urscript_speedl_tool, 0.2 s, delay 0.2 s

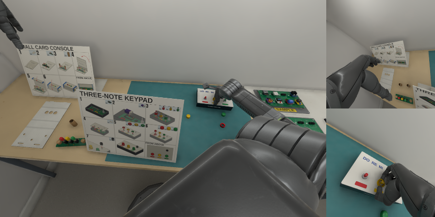R 304 608 524, -1 100 1, 30 0 95, 10, tips 17 29 106, 18 64 108, 6 43 66, -10 41 58, -21 40 53. L -400 177 387, 0 100 0, 57 0 -82, 96, tips 15 12 123, 21 -106 124, 4 -106 125, -13 -107 122, -28 -104 102. Base. Head -35 52. Camera 643, 0 79 61, 100 0 0

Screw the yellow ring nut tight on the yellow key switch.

speedl(in_tool([0.000, -0.005, 0.001, -0.01, 0.00, 1.80]), a=5) # right
rq_move(255) # right
set_thumb([0.000, 0.000, 0.000]) # right
set_index([0.000, 0.000, 0.000]) # right
set_middle([0.000, 0.000, 0.000]) # right
set_ring([0.000, 0.006, -0.005]) # right
set_little([0.000, 0.000, 0.000]) # right
speedl(in_tool([0.000, 0.000, 0.000, 0.00, 0.00, 0.00]), a=5) # left
rq_move(0) # left
set_thumb([0.000, 0.000, 0.000]) # left
set_index([0.000, 0.000, 0.000]) # left
set_middle([0.000, 0.000, 0.000]) # left
set_ring([0.000, 0.000, 0.000]) # left
set_little([0.000, 0.000, 0.000]) # left
set_base([0.000, 0.000, 0.00])
set_head([0.00, 0.00])
